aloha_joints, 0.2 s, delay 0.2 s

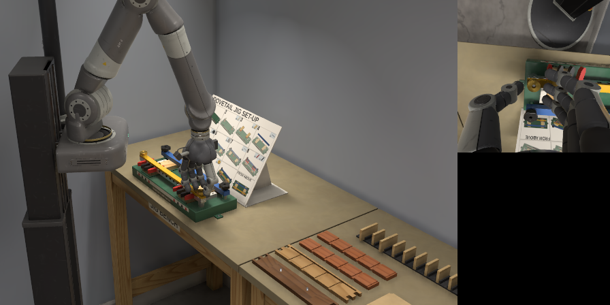R joints 20 23 18 140 -28 22 -110, 399 -15 112, 0 0 -100, -53 85 0, 39, tips 0 -32 176, 30 30 178, 0 30 178, -30 30 178. Torso joints 879. Base. Camera 299 -1865 1053, 9 91 -40, 99 -10 0
[0.345, 0.395, 0.320, 2.449, -0.482, 0.392, -1.912, 0.25, 0.000, -0.032, 0.176, 0.030, 0.030, 0.178, 0.000, 0.030, 0.178, -0.030, 0.030, 0.178, 0.879, 0.000, 0.000, 0.000]

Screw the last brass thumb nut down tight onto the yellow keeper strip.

[0.410, 0.421, 0.387, 2.448, -0.586, 0.391, -2.285, 0.26, 0.000, -0.032, 0.176, 0.030, 0.029, 0.178, 0.000, 0.030, 0.178, -0.030, 0.030, 0.178, 0.879, 0.000, 0.000, 0.000]
